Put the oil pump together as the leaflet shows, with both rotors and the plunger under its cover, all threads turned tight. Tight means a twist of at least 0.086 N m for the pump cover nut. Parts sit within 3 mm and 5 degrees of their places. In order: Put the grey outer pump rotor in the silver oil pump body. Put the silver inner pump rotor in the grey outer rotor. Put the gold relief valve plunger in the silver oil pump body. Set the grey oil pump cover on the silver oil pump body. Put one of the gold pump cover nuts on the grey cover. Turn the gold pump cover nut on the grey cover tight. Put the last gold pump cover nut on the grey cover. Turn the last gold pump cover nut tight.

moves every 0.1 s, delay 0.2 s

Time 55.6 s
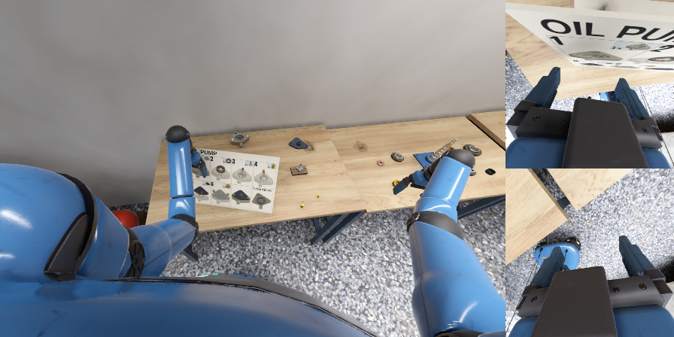C555 R661680340500600500596500474094e606615283 L433680368500600500596500474094e444647293 E515555

hold
L499493503503500500500
L498482508507500501500
L498468515511500502500
L498455524515500502500
L498452534514500502500
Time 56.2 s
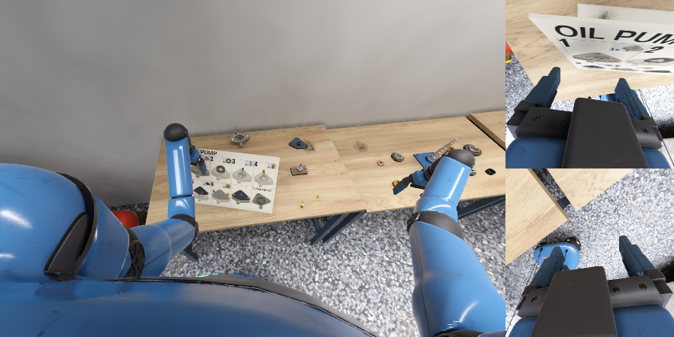C555 R661680340500600500596500474094e606615283 L432673372498599510596504474094e444647294 E515555

L500456542509500501500
L502466549502500500500
L503477554495500499500
L503485549490500498500
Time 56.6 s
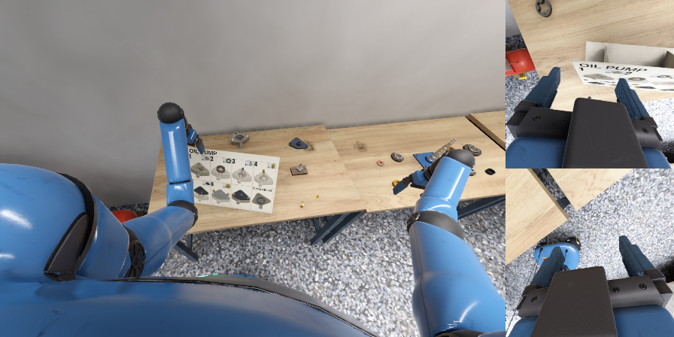C555 R661680341500600500596500474094e606615283 L432654390497597524596509475094e443639309 E515555

L504490537487500498500
R500499499 L504493528487500498500
L503493525489500499500
L502493523494500500500
